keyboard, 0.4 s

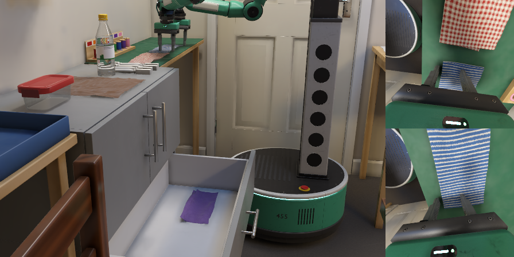R -74 309 2307, -3 100 1, -97 -3 22, 52. L -126 309 2117, -3 100 0, -97 -3 22, 52. Base. Camera 1127, 0 32 95, 100 0 0

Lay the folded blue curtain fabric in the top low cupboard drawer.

R> f4 L> f4 w1
